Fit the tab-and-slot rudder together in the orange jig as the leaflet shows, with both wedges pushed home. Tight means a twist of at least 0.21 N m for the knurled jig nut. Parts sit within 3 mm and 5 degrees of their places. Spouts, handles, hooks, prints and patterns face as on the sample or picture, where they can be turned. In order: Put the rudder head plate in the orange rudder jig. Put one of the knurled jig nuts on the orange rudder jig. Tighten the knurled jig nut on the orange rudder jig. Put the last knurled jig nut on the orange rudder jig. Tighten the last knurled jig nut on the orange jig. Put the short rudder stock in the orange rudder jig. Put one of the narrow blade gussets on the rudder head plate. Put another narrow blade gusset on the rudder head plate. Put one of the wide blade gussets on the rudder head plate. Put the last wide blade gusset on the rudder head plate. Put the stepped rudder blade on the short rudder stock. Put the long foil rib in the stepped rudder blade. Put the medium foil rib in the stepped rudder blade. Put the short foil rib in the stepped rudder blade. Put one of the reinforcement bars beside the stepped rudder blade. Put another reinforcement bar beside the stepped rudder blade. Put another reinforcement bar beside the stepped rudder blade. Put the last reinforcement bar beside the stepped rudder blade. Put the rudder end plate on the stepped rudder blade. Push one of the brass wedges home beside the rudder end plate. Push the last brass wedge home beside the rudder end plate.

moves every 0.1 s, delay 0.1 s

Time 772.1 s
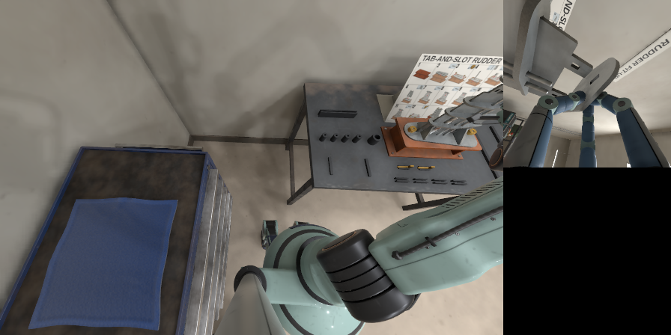C569 R703594349544487589489401491001t500489645i505506644m495505644e618540272

R498502500500500499500
R497505501
R497506501
R498505501500501499500
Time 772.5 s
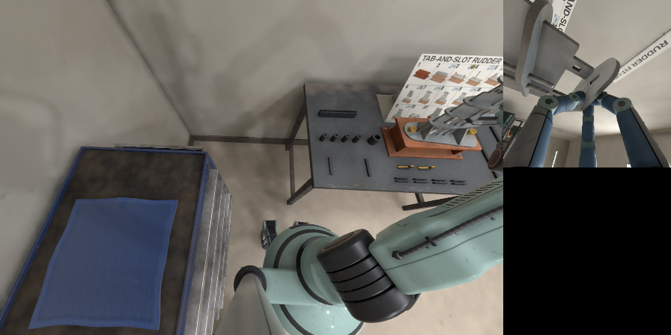C569 R703595350543487589489401491001t500489645i505506644m495505644e618541272

hold
hold
hold
hold
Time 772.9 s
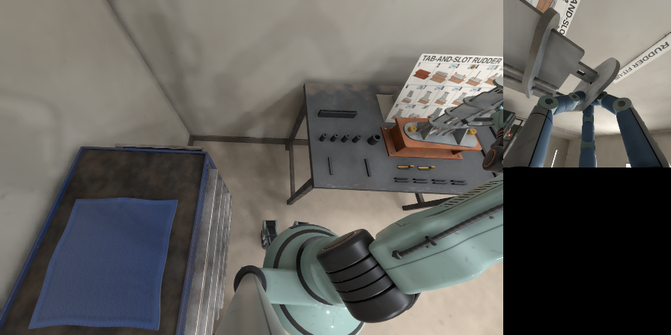C569 R702596350544487589488401491001t500489645i505506644m495505644e618541273

hold
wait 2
R500500500501499500500
R500502500
R500503500501500500500
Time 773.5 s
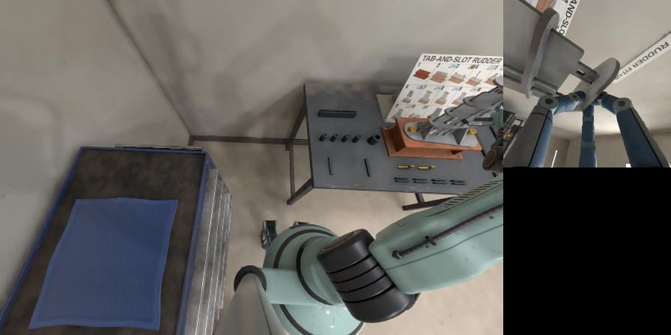C569 R702596350544487589488401491001t500489645i505506644m495505644e618542273

R499502500
R499502500
hold
R500500500
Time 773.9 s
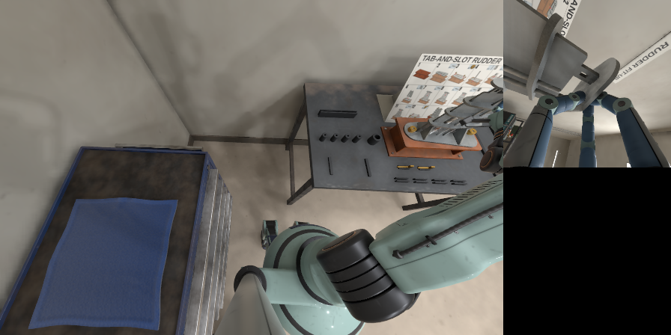C569 R702598350544486589489401490001t500489645i505506644m495505644e619542273

R500500500
hold
hold
hold
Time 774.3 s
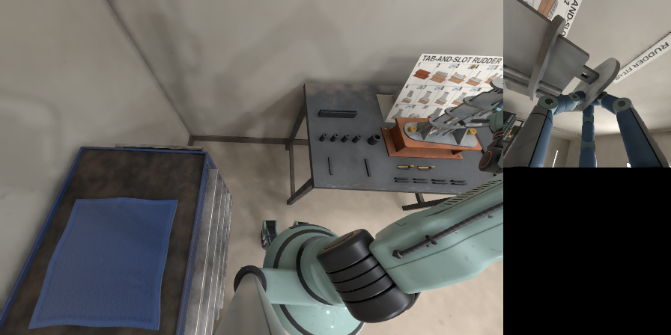C569 R702598350544486589489401490001t500489645i505506644m495505644e619543273

R500504500
R500509500
R500512500
R500510500
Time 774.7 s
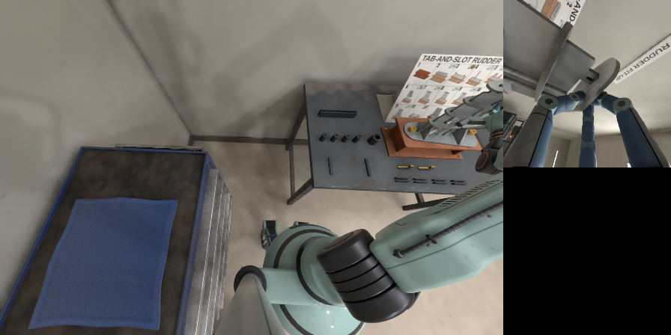C569 R702601350544486589489401490001t500489645i505506644m495505644e620544274

R499507499
R499505499
R500504500
R500503500
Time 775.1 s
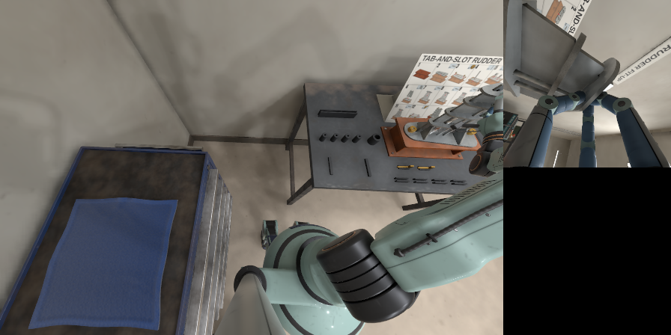C569 R702605350544486589489401490001t500489645i505506644m495505644e621546274

R500501500
hold
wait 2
R500500500t500518489i481486484m519487484
Rt500506497i493494496m507495496
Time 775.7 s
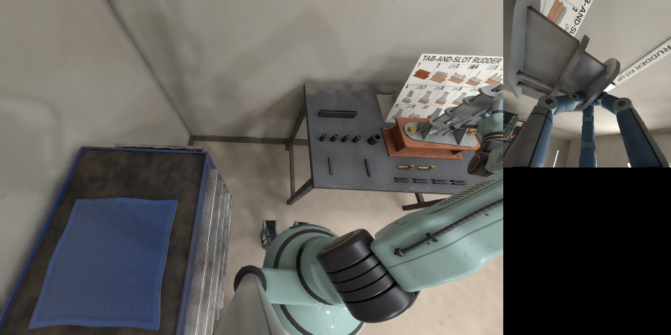C569 R702605350544486589489401490001t500489645i505506644m495505644e622547274

Rt500499500i501500500m499500500
Rt500497500i503501500m498502500
Rt500497500i503502500m497502500
R500501500
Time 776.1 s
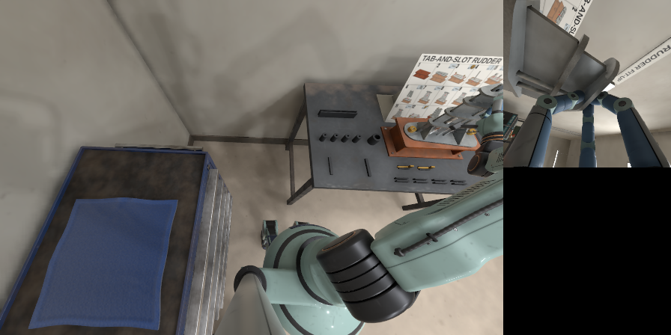C569 R702605350544486589489401490006t500487646i507507645m493507645e622547275

hold
Rt500501500
Ri501500499
Ri501499499
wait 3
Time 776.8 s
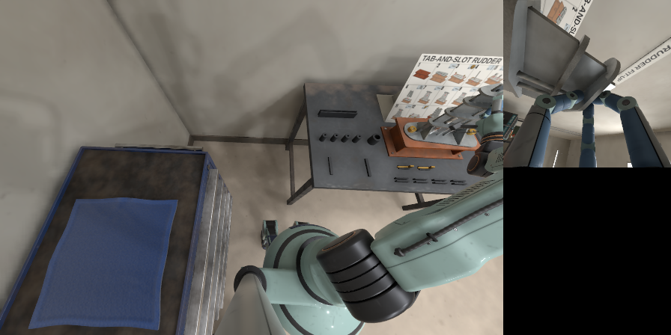C569 R702605350544486589488401490010t500486646i509508644m491508645e622547275

hold
hold
R500501500
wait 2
Ri500498500
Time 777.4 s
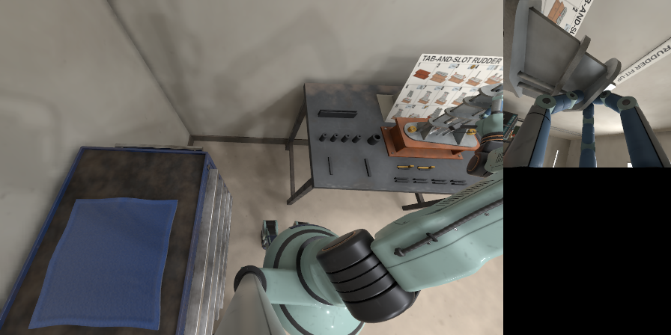C569 R702606350544486589488401490010t500486646i509509644m491508645e622548275

R499500499
R495501491
R491503482499500500500t500501500i498498500m501499500
R487505477498501501500
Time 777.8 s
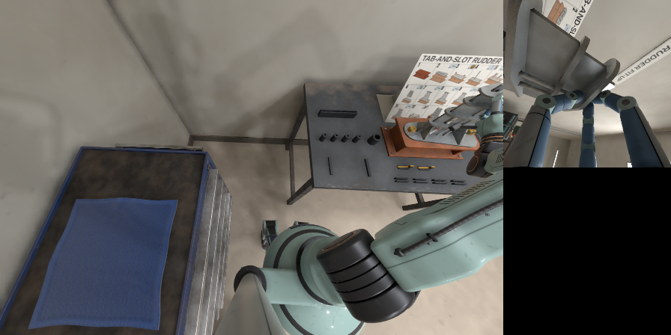C569 R701606348544486589489401490010t500486646i509508645m491508645e622547274

R485507477496503502500
R483509484491506504500t500499500i502500500m498500500
R482511493486508506500t500498500i505501501m496501501
R479514497483510507500t500497501i505502502
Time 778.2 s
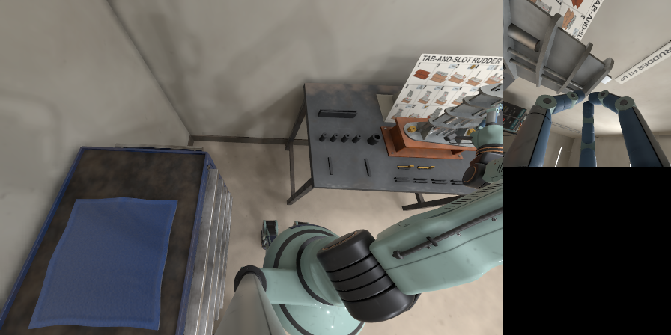C569 R695609339548494587492400498007t500487646i508507644m491507645e618540271

R477516497480510508500i504501502m496501502
R476517497480509508500i503501501
R476517496480508508500m498500501
R477517496480507508500
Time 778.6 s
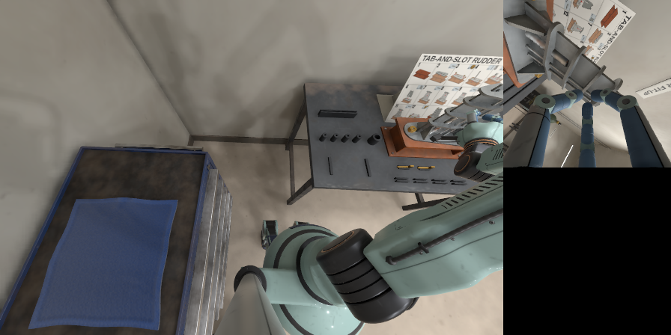C569 R686616338559523577504403526015t500484647i513508646m487508647e605528272

R477517496481506508500
R477517496482504509500
R477517497482504510500
R477517497483503510500
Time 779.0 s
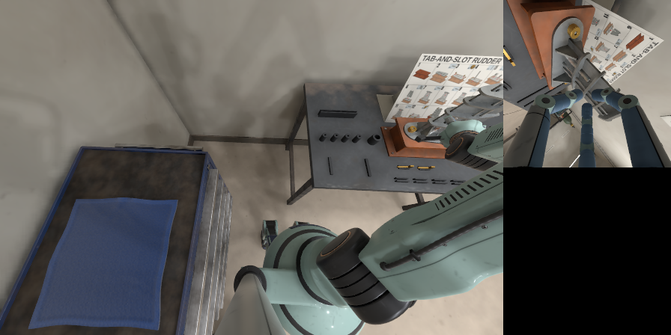C569 R676625335561550562517416551016t500484647i514508646m486508647e594522273

R477518497484502511500
R478518497484502512500
R479517497485502513500
R482514498488501511500
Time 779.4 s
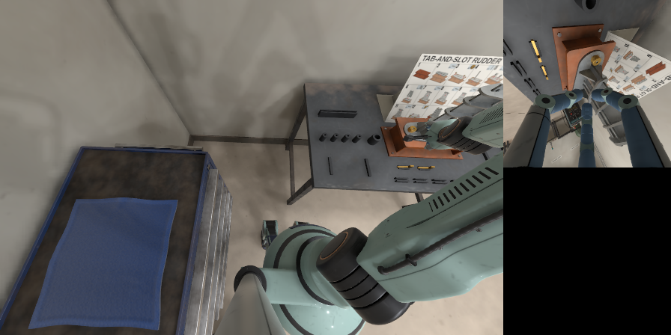C569 R666633333554572544532434569017t500484647i514508646m486508647e588519274

R487511497491501509500
R488510498493500508500
R488510499493500509500
R484514498491500513500
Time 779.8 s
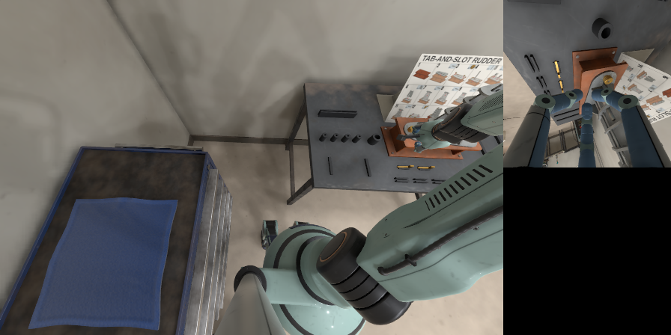C569 R659639332543584532541450577017t500484647i514508646m486508647e587520275

R480516497490500516500
R479518497489500518500
R479518497490499520500
R479519497491499522500
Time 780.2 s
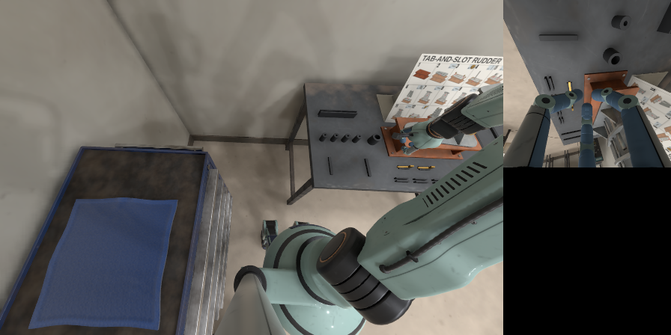C569 R651646330523596518549472582017t500484647i514508646m486508647e590523279

R480519496492499523500
R480519496494499523500
R480518496495500524500
R482517496497500524500
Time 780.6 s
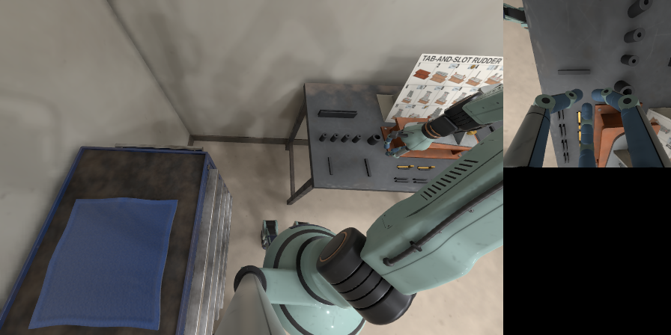C569 R640654328490599506553500585017t500484647i514508646m486508647e598531284

R484516496498499522500
R487513496499499518500
R489511498499500515500
R493507499500500510500
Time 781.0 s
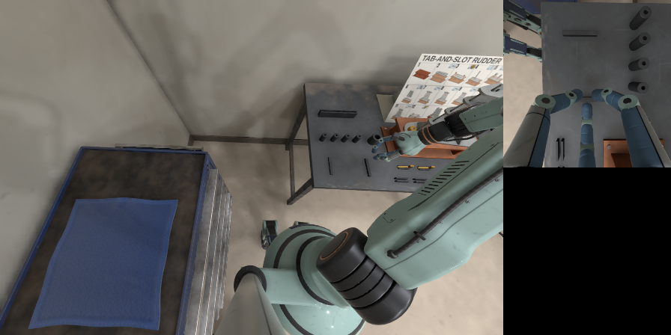C569 R632661326460591502549520585017t500484647i514508646m486508647e607542287

R496504499500500506500
R498502499500500503500
hold
hold
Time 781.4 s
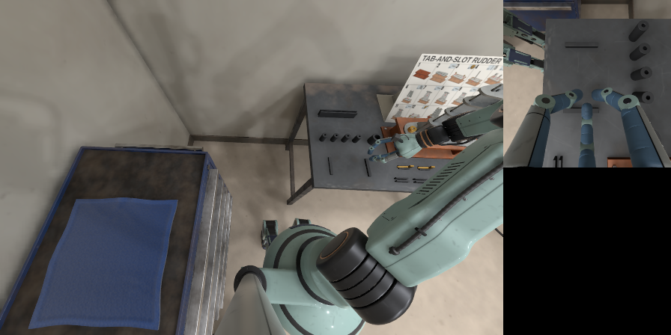C569 R630663325450586502547525585017t500484647i514508646m486508647e611547288

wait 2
B500496500
B500490500
B500484500
B500480500
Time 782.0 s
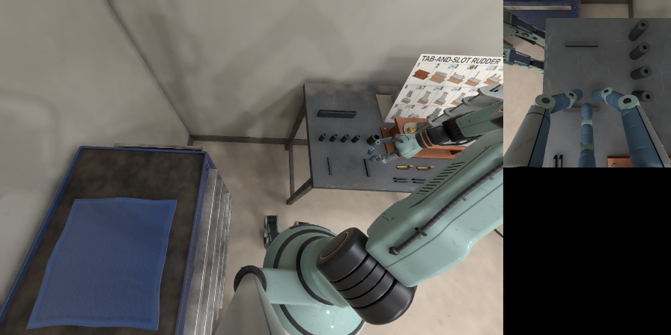C569 R630663325450587502547525585017t500484647i514508646m486508647e612547288

B499476500
B499472500
B500470500
B500467500
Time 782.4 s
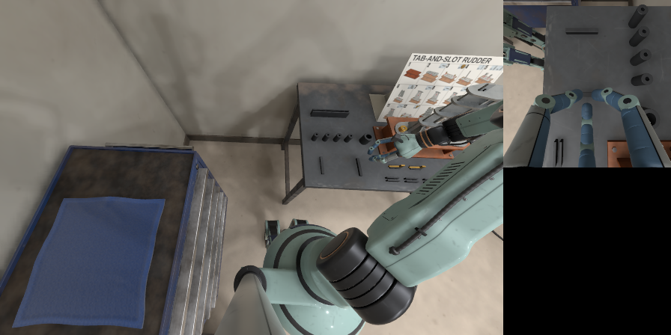C569 R630663325450587502547525585017t500484647i514508646m486508647e611547288

B500465500
B499464500
B499463500
B499463500
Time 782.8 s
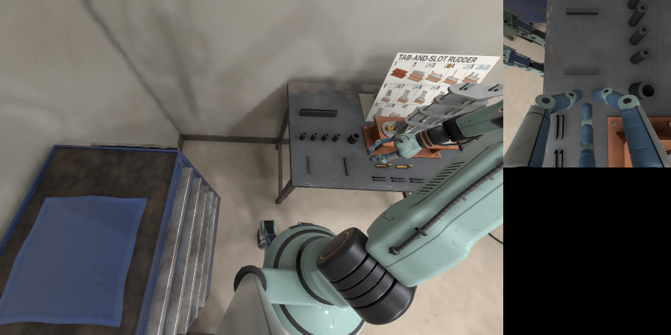C569 R630663325450586502547525585017t500484647i514508646m486508647e611547288

B500464500
B500466500
R499500500 B500468500
B499471500
